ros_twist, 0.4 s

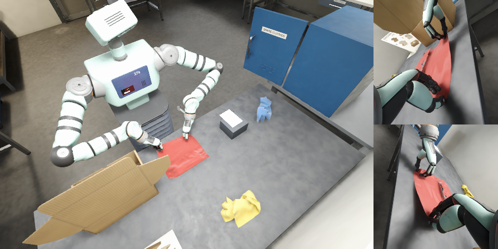R 325 -46 43, 0 0 -100, 71 70 0, 0, tips 13 36 103, 18 47 104, 3 48 104. L 329 144 11, 1 -1 -100, -70 72 -2, 14, tips 14 -30 102, 18 -54 104, 4 -57 104. Base. Camera 884 -138 925, -54 28 -79, 54 84 -7

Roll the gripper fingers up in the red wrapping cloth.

right_twist: {linear: {x: 0.000, y: 0.000, z: 0.000}, angular: {x: 0.00, y: 0.00, z: 0.00}}
right_gripper: {position: 0.000}
right_thumb: {thumb_x: 0.000, thumb_y: 0.000, thumb_z: 0.000}
right_index: {index_x: 0.000, index_y: 0.000, index_z: 0.000}
right_middle: {middle_x: 0.000, middle_y: 0.000, middle_z: 0.000}
left_twist: {linear: {x: 0.001, y: -0.002, z: 0.001}, angular: {x: 0.00, y: 0.00, z: 0.00}}
left_gripper: {position: 0.005}
left_thumb: {thumb_x: -0.003, thumb_y: 0.009, thumb_z: 0.006}
left_index: {index_x: 0.000, index_y: 0.000, index_z: 0.003}
left_middle: {middle_x: 0.000, middle_y: 0.004, middle_z: 0.002}
cmd_vel: {linear: {x: 0.000, y: 0.000}, angular: {z: 0.000}}
